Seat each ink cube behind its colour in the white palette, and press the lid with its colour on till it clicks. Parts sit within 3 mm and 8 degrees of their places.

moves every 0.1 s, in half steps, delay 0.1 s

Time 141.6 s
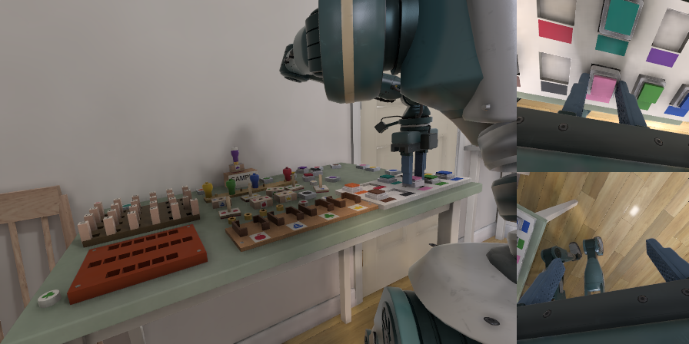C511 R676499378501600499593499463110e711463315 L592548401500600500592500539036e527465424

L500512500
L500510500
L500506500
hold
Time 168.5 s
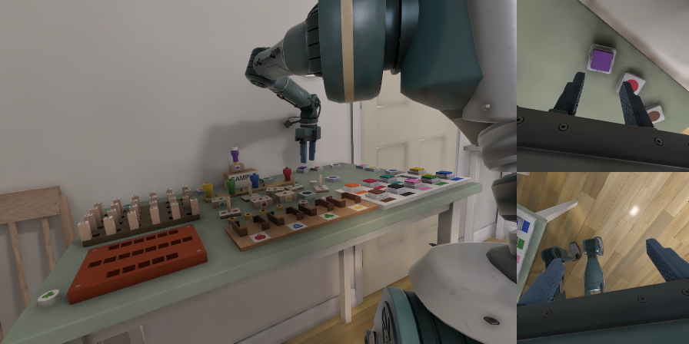C511 R676499378501600499593499463110e711463315 L540543483494600505569500572048e503467421

L491508505
hold
hold
hold
L497510500
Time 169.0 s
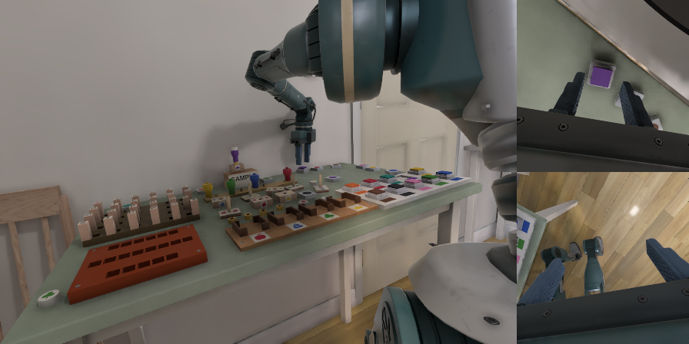C511 R676499378501600499593499463110e711463315 L537545485493600506569500573048e503468421

L496522498
L496528498
L497526500
L500518500
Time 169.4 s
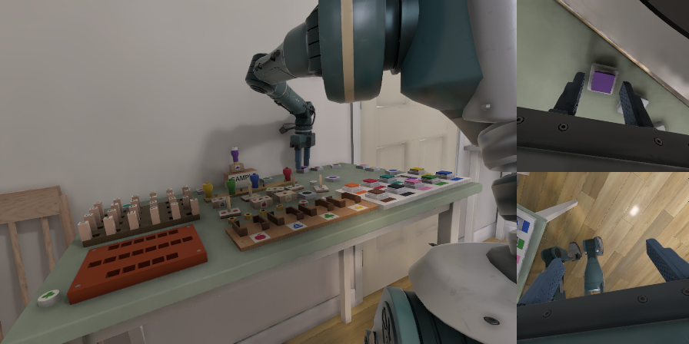C511 R676499378501600499593499463110e711463315 L536549485493600506568500573048e503470421

L501512501
L500506500
hold
L500500500500500500479
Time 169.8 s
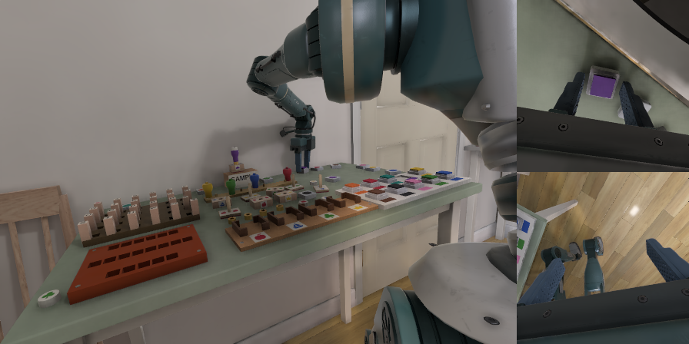C511 R676499378501600499593499463110e711463315 L536552485493600506569500573048e504472421

hold
hold
hold
hold
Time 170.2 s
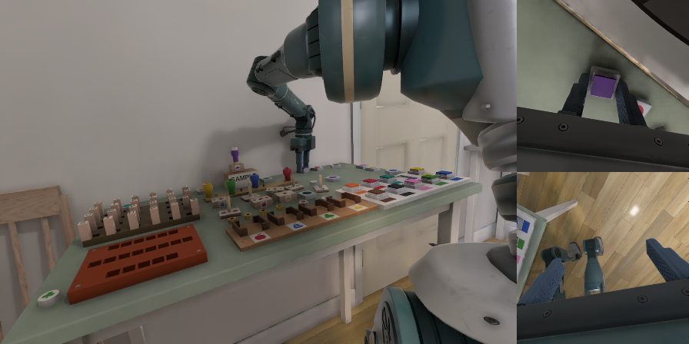C511 R676499378501600499593499463110e711463315 L536552485493600506568500573036e504472421

hold
L501488499
L507478493
L525474474500502500500
L546476455500506500500
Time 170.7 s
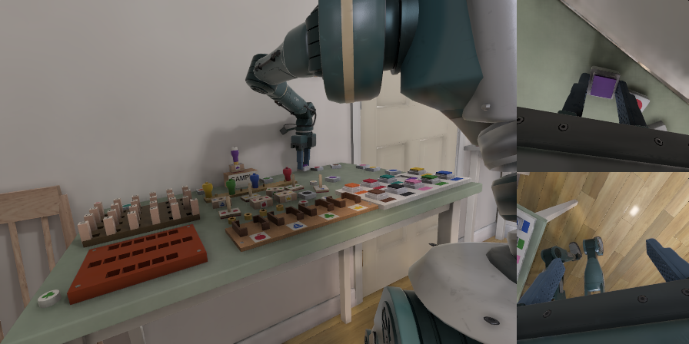C511 R676499378501600499593499463110e711463315 L537549484493600506569500573036e503470421

L563482441500512500500
L573490432499514499500
L576496426499514499500e508480500
L576498426500516500500
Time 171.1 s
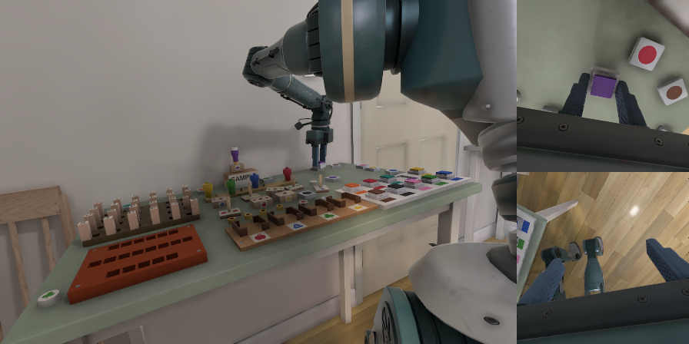C511 R676499378501600499593499463110e711463315 L551545470494600507575500566036e502466420

L578498428499516501500
L578498428497516500500
L578498428499516499500
L575498428500514500500e544488509
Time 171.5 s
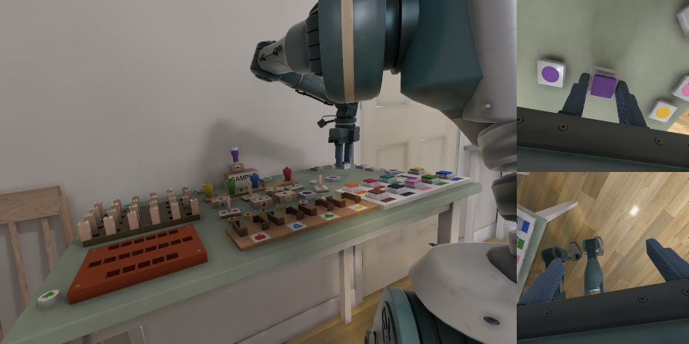C511 R676499378501600499593499463110e711463315 L568545455495600507582500557036e507463421

L576498426500514500500e552488509
L576498426500516500500e556490508
L578500428499516499500e561494507
L575502431499514499500
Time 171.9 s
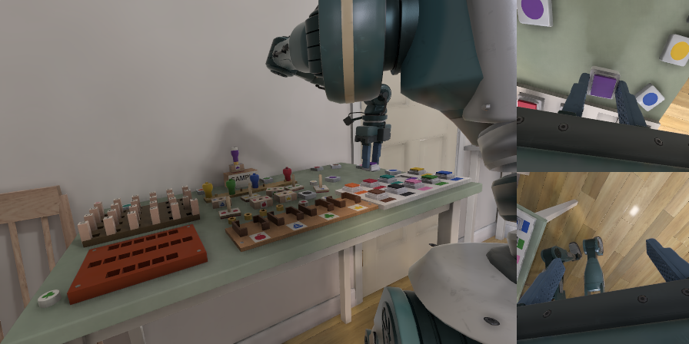C511 R676499378501600499593499463110e711463315 L585544439495600508588500547036e518461423

L565504437500512500500
L551508450500510500500
L535512467
L518512484
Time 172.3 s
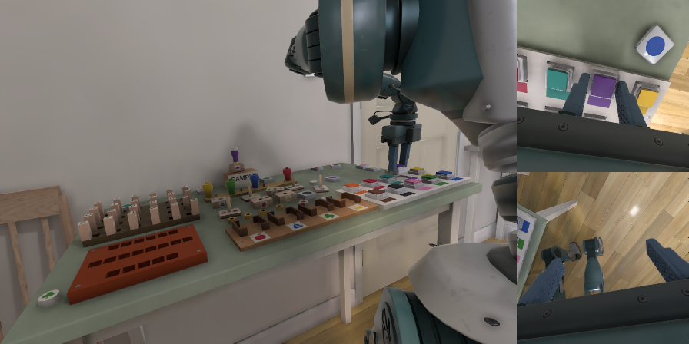C511 R676499378501600499593499463110e711463315 L598546426496600508592500540036e531461424

L507506493
L501502499
hold
hold
hold
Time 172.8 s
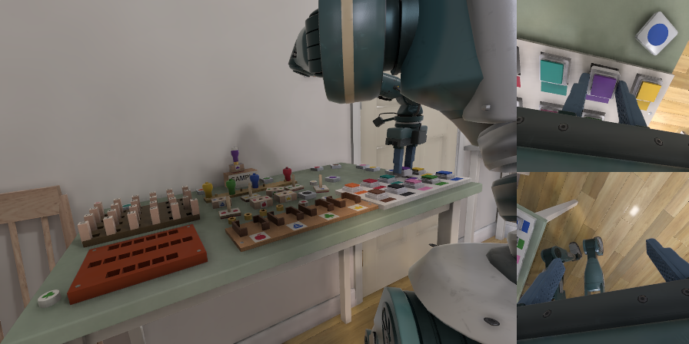C511 R676499378501600499593499463110e711463315 L599547425496600508592500540036e533462424

L500504500
L500508500
L500512500
L500512500
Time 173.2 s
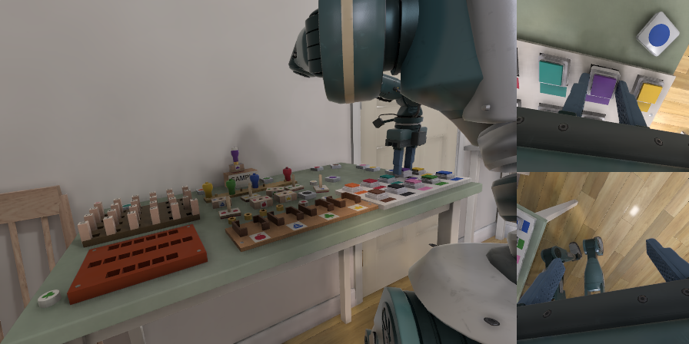C511 R676499378501600499593499463110e711463315 L599548425496600508592500540036e533462424

L499512499
L499510499
L500506500
hold
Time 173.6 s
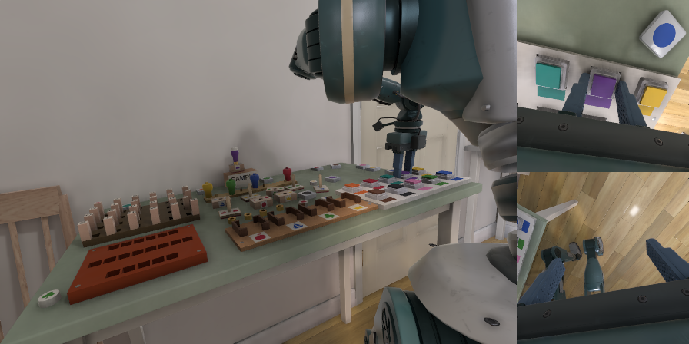C511 R676499378501600499593499463110e711463315 L599550425496600508592500540036e534464424

hold
L500502500500500500512
hold
hold
hold
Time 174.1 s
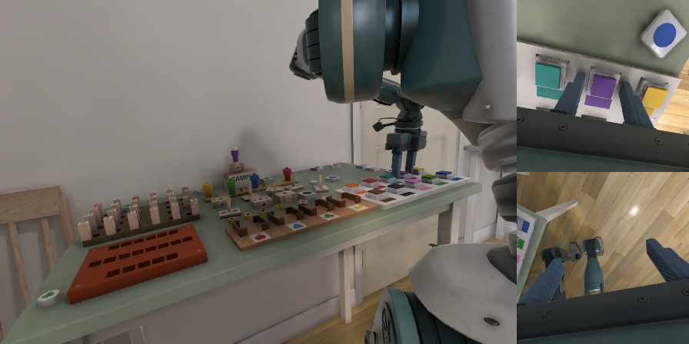C511 R676499378501600499593499463110e711463315 L599551425496600508592500540048e534464424

L500494500
L500484500
L503472506497504500500
L505462514497510500500
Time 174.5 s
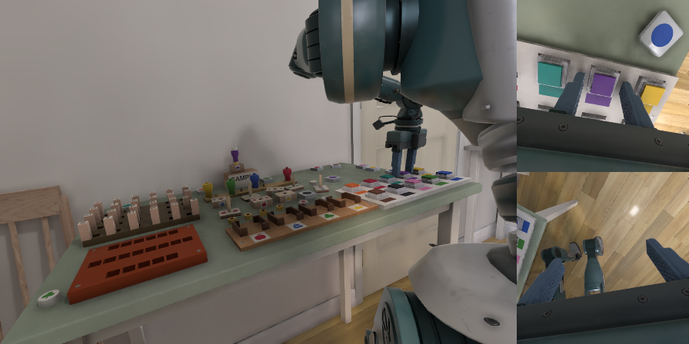C511 R676499378501600499593499463110e711463315 L599548425496600508592500539048e533463424

L506466530497518500500
L511478544496528498500
L515492554493532498500
L513500556493534498500
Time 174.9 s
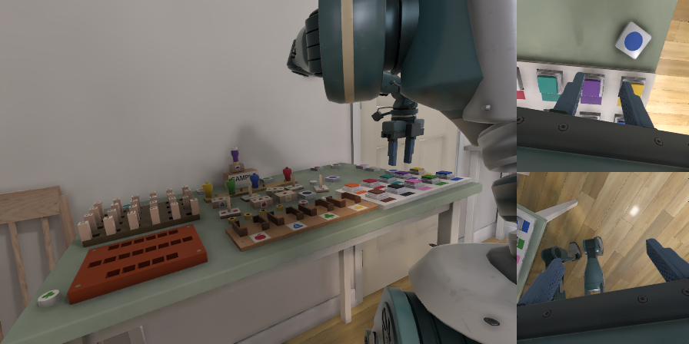C511 R676499378501600499593499463110e711463315 L601542432498600505597501524048e532462424

L512506554493534498500
L512508554496532498500
L511512541496526498500
L508514526499516499500
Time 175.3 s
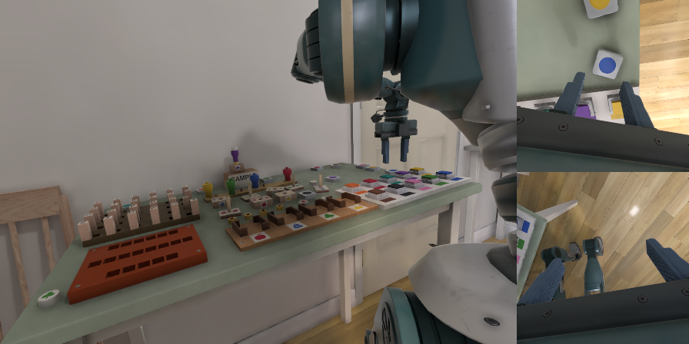C511 R676499378501600499593499463110e711463315 L604544444500600501600500500048e534466424

L502514511500508500500
hold
hold
L500500500
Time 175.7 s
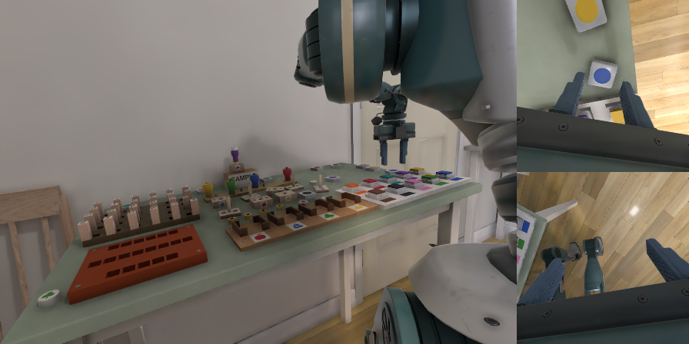C511 R676499378501600499593499463110e711463315 L604546446500600500600500495048e536469424

hold
L500506500
L499518501e506504500
L499528501e506510500
L500528500e506510500
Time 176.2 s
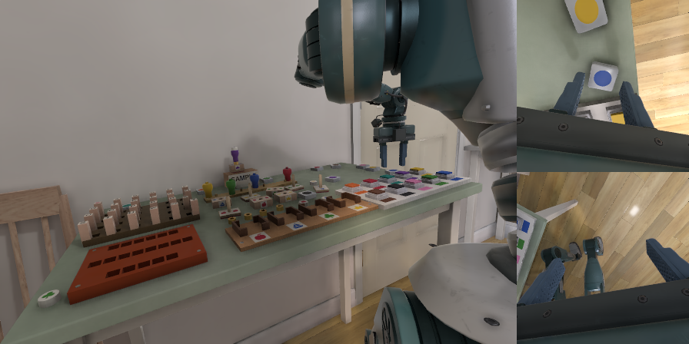C511 R676499378501600499593499463110e711463315 L604548447500600500600500495048e537469424

L500524500
L500518500
L500512500
hold
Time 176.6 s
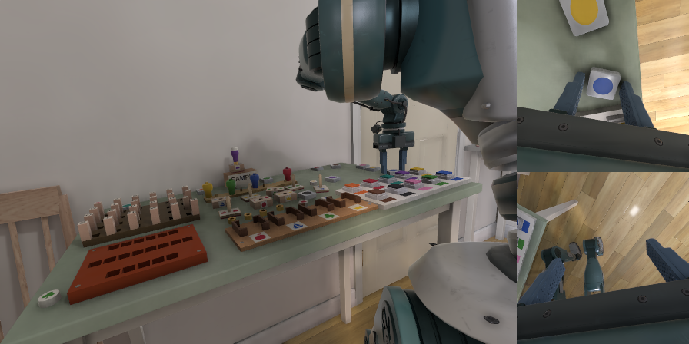C511 R676499378501600499593499463110e711463315 L604553447500600500600500495048e538472424

hold
L500498500500500500479
hold
hold
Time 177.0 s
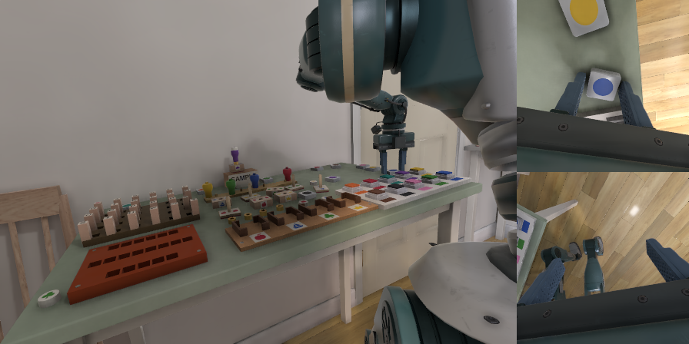C511 R676499378501600499593499463110e711463315 L604553447500600500600500495041e538472424

hold
hold
hold
L501490499
L503476497500498500500
